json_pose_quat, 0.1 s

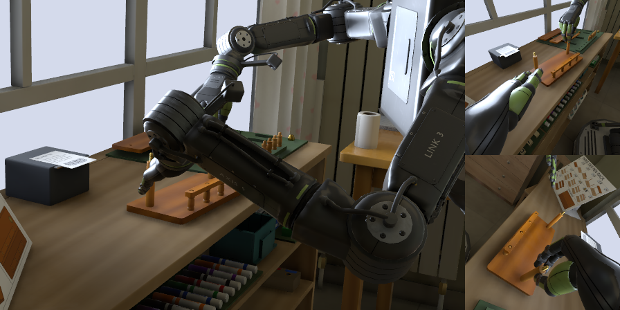R 409 -266 94, 2 5 -100, 43 90 5, 6, tips 14 37 124, 25 60 126, 6 57 125, -10 41 57, -22 41 51. L 411 155 105, -43 -33 -84, -57 82 -3, 29, tips 56 -104 74, 27 -143 97, 4 -153 102, -18 -145 97, -39 -122 87. Base. Camera 372 1246 469, 0 -97 -26, -100 -1 6
{"right": {"position": [0.409, -0.266, 0.094], "rotation": [0.002, 0.220, 0.975, 0.025], "gripper": 0.006, "thumb": [0.014, 0.037, 0.124], "index": [0.025, 0.060, 0.126], "middle": [0.006, 0.057, 0.125], "ring": [-0.010, 0.041, 0.057], "little": [-0.022, 0.041, 0.051]}, "left": {"position": [0.411, 0.155, 0.105], "rotation": [0.262, 0.285, -0.917, 0.096], "gripper": 0.029, "thumb": [0.056, -0.104, 0.074], "index": [0.027, -0.143, 0.097], "middle": [0.004, -0.153, 0.102], "ring": [-0.018, -0.145, 0.097], "little": [-0.039, -0.122, 0.087]}, "base": [0.000, 0.000, 0.000]}

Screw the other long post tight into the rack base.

{"right": {"position": [0.408, -0.267, 0.093], "rotation": [0.009, 0.365, 0.931, 0.022], "gripper": 0.000, "thumb": [0.016, 0.047, 0.120], "index": [0.023, 0.053, 0.124], "middle": [0.006, 0.052, 0.123], "ring": [-0.010, 0.043, 0.056], "little": [-0.021, 0.042, 0.051]}, "left": {"position": [0.435, 0.140, 0.088], "rotation": [0.200, 0.192, -0.958, 0.077], "thumb": [0.056, -0.104, 0.075], "index": [0.027, -0.142, 0.098], "middle": [0.004, -0.154, 0.102], "little": [-0.040, -0.124, 0.084]}}
